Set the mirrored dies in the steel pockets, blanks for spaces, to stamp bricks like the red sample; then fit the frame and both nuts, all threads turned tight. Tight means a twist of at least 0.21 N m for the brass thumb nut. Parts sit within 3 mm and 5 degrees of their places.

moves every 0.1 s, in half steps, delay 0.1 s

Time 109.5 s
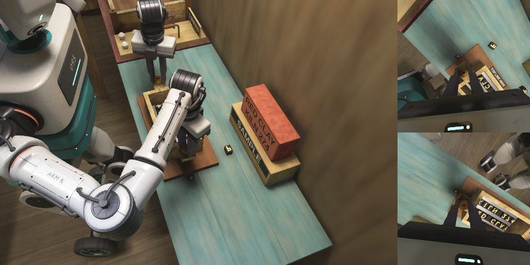C555 R498681364500600500449500586028e468622296 L472681434500600500592500461027e447597503

R500500500500618500500 L500500500500618500500e508520506
R500500500500618500500 L502500499500618500500
R501500502500616500500 L502500499500618500500
R501500502500616500500e498490501 L502500499500618500500e506516500
R501500502500618500500 L502500499500618500500
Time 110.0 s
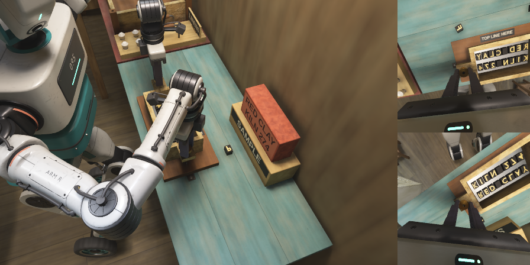C555 R498681364500600500555500584028e468620295 L471681434500600500505500400027e449603505

R501500502500618500500 L502500499500618500500
R501500502500618500500e498490501 L501500497500618500500e508516499
R501500502500618500500 L501500497500616500500
R501500502500618500500 L501500497500616500500
R500500500500618500500e498488501 L501500497500618500500e506514500
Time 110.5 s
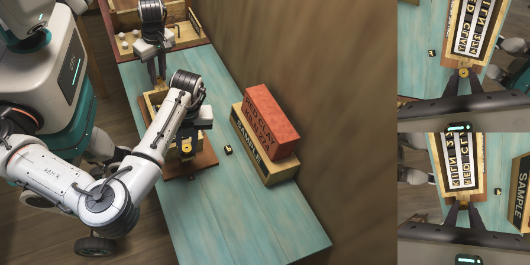C555 R498681364500600500599500487027e467618295 L472681434500600500413500451027e451609506

R500500500500618500500 L501500497499618498500
R500500500500618500500 L501500496499618498500
R500500500500618500500e498486501 L501500496500618500500e506514498
R500500500500618500500 L501500496500618500500
R500500500500616500500 L499500496499618498500e503510501
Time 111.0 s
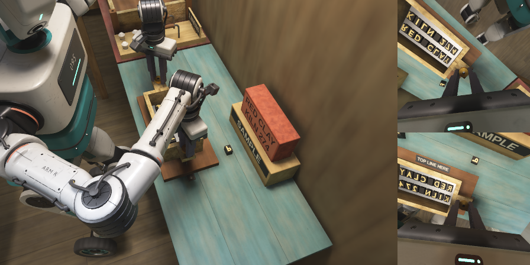C555 R498681364500600500532500405027e467615295 L472681434500600500418500557027e452613506

R500500500500616500500 L499500496498618501500
R500500500500618500500e497484503 L499500496500618500500
R501500502500618500500 L499500496498618501500e503512501
R501500502500618500500 L499500498498618501500
R501500502500618500500 L499500498500618500500
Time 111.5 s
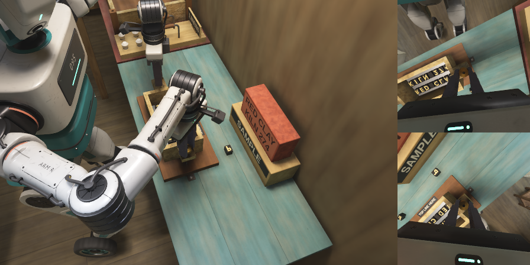C555 R498681364500600500429500430027e466611296 L472681434500600500515500599027e453616507

R501500502500618500500 L497500499500618500500e503514501
R501500502500618500500e495480504 L497500499500618500500
R501500502500592500500 L497500499500592500500
R501500502500544500500 L500500500500544500500
hold
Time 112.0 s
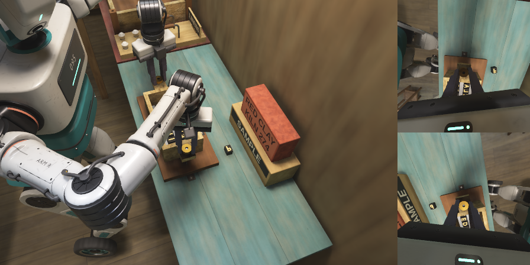C555 R498681364500600500400500508027e465608297 L472681434500600500585500553027e453619507

L500500500
hold
R501500502502500499512 L500500500500500500512
hold
R501500502500498500500
hold
R500500500
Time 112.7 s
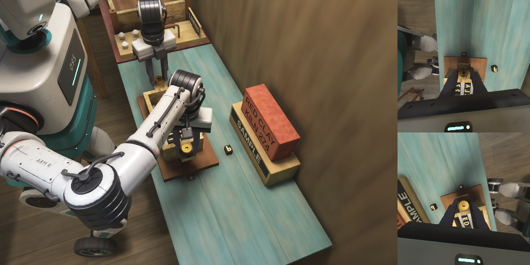C555 R498681364500600500400500508039e465608297 L472681434500600500585500553039e453619507

hold
R500500500500474500500 L500500500500474500500
R500500500500426500500 L500500500500426500500e498490501
R500500500500394500500 L500500500500394500500
R500500500500384500500 L498500501500384500500e496482499
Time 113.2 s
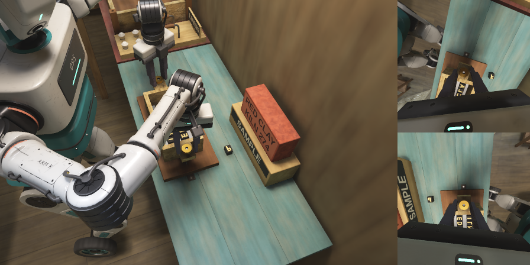C555 R498681364500600500408500462039e466610296 L472681434500600500552500586039e453618506

R500500500500382500500 L500500500498382501500
R500500500500382500500e501508497 L500500500498382501500
R500500500500382500500 L500500500500382500500
R500500500500382500500 L500500500500382500500e497482497
R502500499500382500500 L500500500500382500500
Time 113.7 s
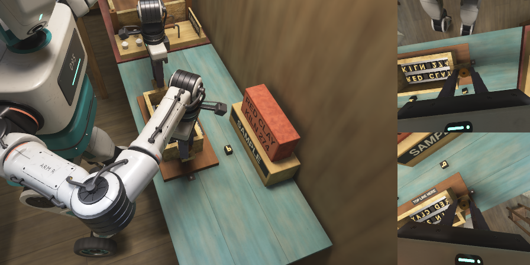C555 R498681364500600500483500401039e466613296 L472681434500600500455500589039e452615507

R500500500500382500500 L500500500501382502500
R500500500500384500500e503508501 L500500500501384502500e497484499
R500502500499384498500 L500500500500384500500
R500500500499382498500 L500500500500382500500
R500500500500382500500e503508501 L500500500500382500500e495482498
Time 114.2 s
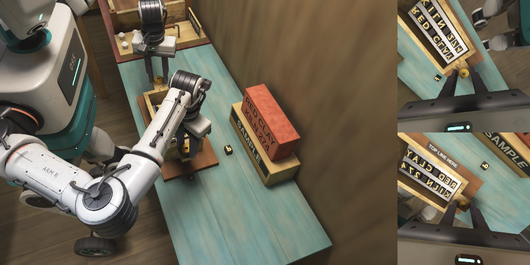C555 R498681364500600500587500451039e467617295 L472681434500600500401500488039e451610506

R500500500500382500500 L500500500500382500500
R500498500499382498500 L498500501500382500500
R500500500499382498500e503506501 L500500500500382500500e494480496
R500500500500382500500 L500500500500382500500
R500500500500384500500 L500500500500382500500
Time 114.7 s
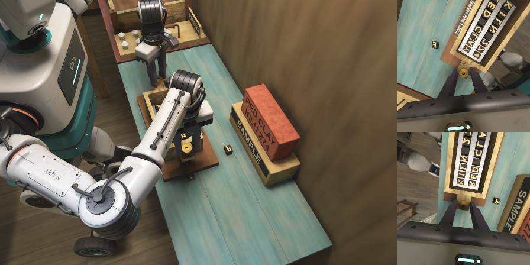C555 R498681364500600500582500557039e468619295 L472681434500600500468500405039e450605505

R500502500500384500500e503506501 L500500500500384500500e494480496
R500500500500382500500 L500500500500384500500
R500500500500382500500 L500500500498382501500
R500500500500382500500e500508500 L500500500498382501500e490478497
R500500500499382498500 L500498500500382500500
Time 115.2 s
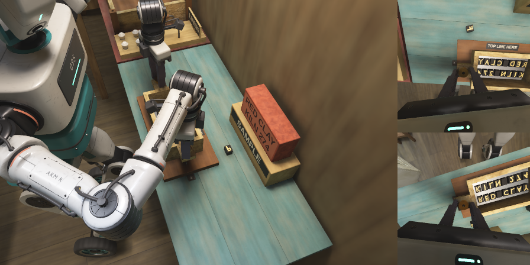C555 R498681364499600500485500599039e468622296 L472681434500600500571500430039e448600504

R500500500499382498500 L500498500500382500500
R500500500500384500500e500506500 L500500500500384500500e493478492
R500500500501410502500 L500500500500410500500
R500500500500456500500 L500500500500456500500
R500500500
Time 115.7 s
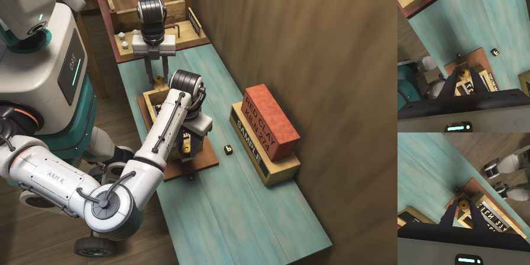C555 R498681364500600500415500553039e468623296 L472681434500600500600500508039e447595502

hold
hold
R500500500500500500461 L499500498500500500461
hold
L500500500
hold
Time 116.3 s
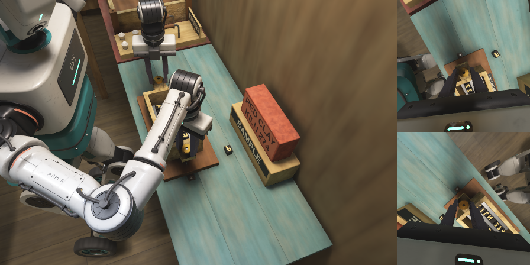C555 R498681364500600500415500553029e468623296 L472681434500600500600500508034e447595502

hold
hold
R500500500500528500500 L500500500500528500500
R500500500500574500500 L500500500500574500500
R500500500500606500500e497490499 L500500500500606500500e506518506
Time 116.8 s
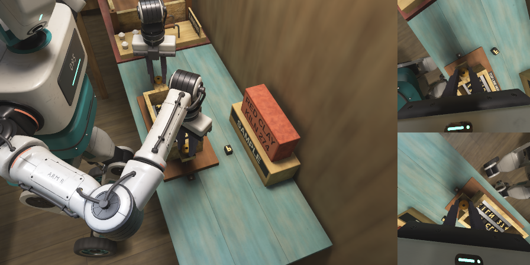C555 R498681364500600500432500573029e468623296 L472681434500600500598500482029e447597503

R500500500500616500500 L500500500500616500500
R500500500500618500500 L502500499500618500500
R498500501500618500500e497490499 L502500499500618500500e505518509
R498500501502618499500 L502500499500618500500
R499500503502618499500 L502500499500618500500
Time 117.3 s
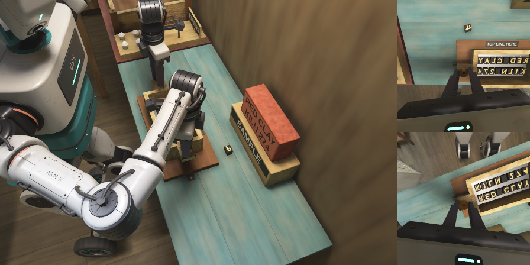C555 R498681364500600500535500594029e468621295 L471681434500600500527500404029e449602505

R499500503500618500500e498490501 L502500499500618500500e506518504
R499500503501616502500 L502500499500618500500
R499500503503616501500 L503500497500618500500e505512502
R499500503502618499500 L503500497498616501500
R501500502500618500500e499486503 L501500497497618499500
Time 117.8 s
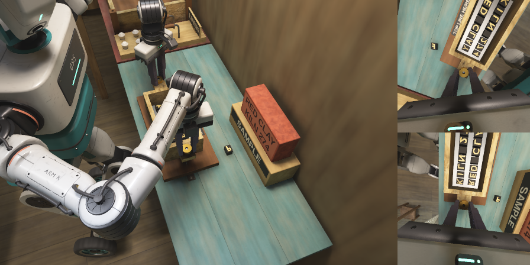C555 R498681364500600500600500510029e467619295 L472681434499600501426500433029e450607506

R501500504500618500500 L501500497497618499500
R501500504500618500500 L501500496500618500500e505512502
R501500504502618499500 L501500496500618500500
R501500504502618499500e495484498 L501500496498618501500
R503500501502618499500 L501500496498618501500
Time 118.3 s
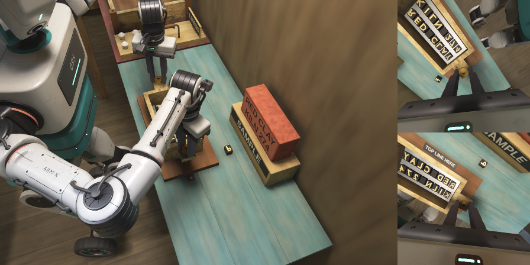C555 R498681364500600500552500415029e467615295 L472681434500600501407500537029e452612506

R503500501502618499500 L499500496498618501500e503512501
R503500501500618500500 L499500496498618501500
R503500501499618498500 L499500496498618501500
R503500501499618498500e496486501 L499500496500618500500e504512501
R503500501499616498500 L499500498500618500500
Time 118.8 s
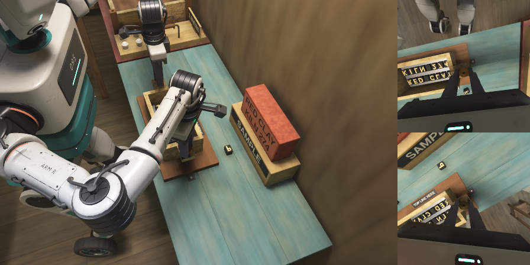C555 R498681364500600500446500416029e466612296 L472681434500600500493500600029e453616506

R503500501500616500500 L499500498500618500500e503512501
R502500499502618499500 L497500499501618502500
R502500499500618500500e494482502 L497500499501618502500e504510499
R502500499500592500500 L497500499500590500500
R502500499499544498500 L500500500500544500500
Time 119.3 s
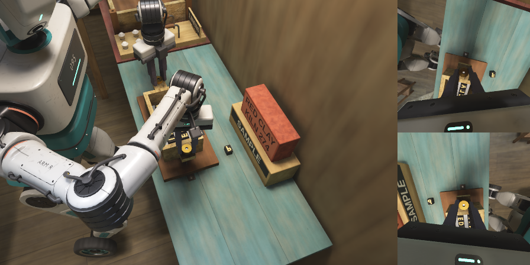C555 R498681364499600500400499503029e465609296 L472681434500600500582500557029e453619507

hold
hold
R500500500500500500510 L500500500500500500510
hold
hold
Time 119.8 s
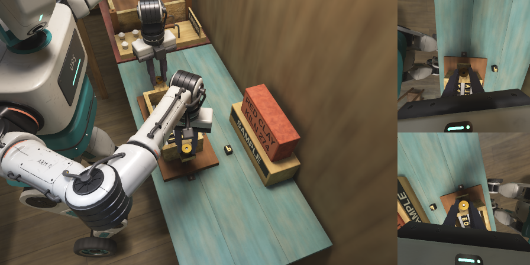C555 R498681364500600500400500508038e465608296 L472681434500600500585500552037e453619507

hold
R500500500500492500500 L500500500500490500500
R500500500500450500500 L500500500500450500500
R500500500500406500500 L500500500500406500500e497484499
R500500500500388500500 L500500500500386500500
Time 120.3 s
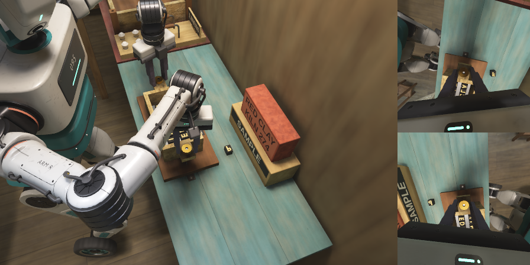C555 R498681364500600500404500472039e466610296 L472681434500600500560500580039e453618506

R500500500500384500500e501508496 L500500500500382500500
R500502500500382500500 L500500500500382500500
R500500500500382500500 L500500500500384500500e496486501
R500500500500382500500 L500500500500384500500
R500500500500382500500 L500500500500382500500
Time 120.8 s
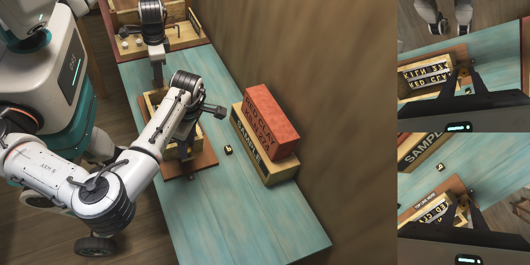C555 R498681364500600500483500401039e466614296 L472681434500600500455500589039e452614506

R500500500500382500500e502508499 L500500500500382500500e496484499
R500500500500382500500 L500500500500382500500
R500500500499382498500 L499498498500382500500
R500502500499384498500e502510499 L500500500500382500500e496482499
R500500500500384500500 L500500500500382500500
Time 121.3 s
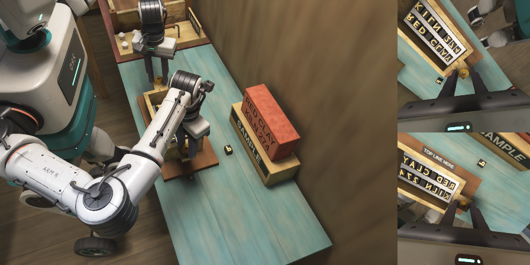C555 R498681364500600500581500441039e467617295 L472681434500600500400500498039e451610506

R500500500500382500500 L498500501500384500500
R500500500500382500500e500506500 L500500500500384500500e494482500
R500500500500382500500 L500500500500382500500
R500498500499382498500 L500500500500382500500
R500500500499382498500e502508499 L500500500500382500500e495482498
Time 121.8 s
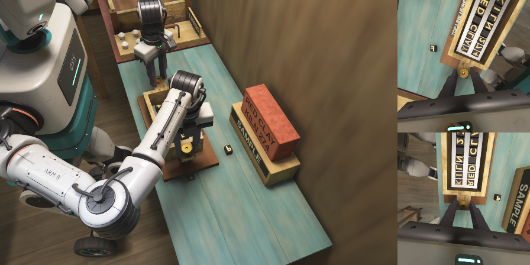C555 R498681364500600500588500548039e468620295 L472681434500600500457500410039e450606505

R500500500500384500500 L500500500498382501500
R500500500500384500500 L500500500498384501500e492480496
R500502500500382500500 L500500500500384500500
R500500500500382500500e499502498 L500500500500382500500
R500500500500382500500 L500500500500382500500
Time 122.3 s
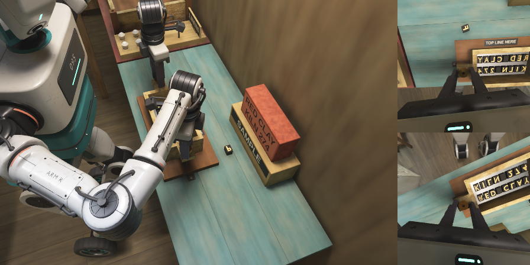C555 R498681364500600500496500600039e468622295 L472681434500600500563500422039e449601504

R500500500500382500500 L500498500500382500500e493476492
R500500500500382500500 L500500500500382500500
R500500500500390500500 L500500500500392500500
R500500500500432500500 L500500500498432501500e494486496
hold
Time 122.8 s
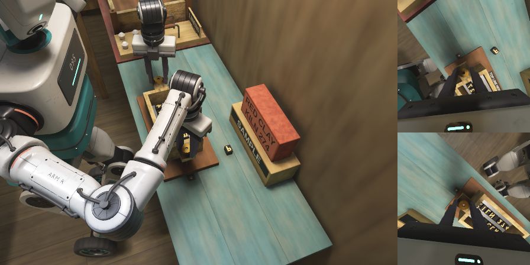C555 R498681364500600500416500554039e468624296 L472681434500600500600500507039e447596502

hold
R500500500500500500500 L500500500500500500500
hold
hold
R500500500500500500461 L500500500500500500461
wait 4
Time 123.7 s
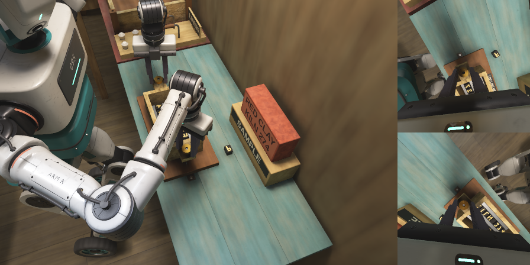C555 R498681364500600500415500553030e468624296 L472681434500600500600500508028e447595502

hold
R500500500500508500500 L500500500500510500500
R500500500500550500500e497490497 L500500500500550500500
R500500500500594500500 L500500500500594500500
R500500500500614500500 L500500500499614498500e506520506
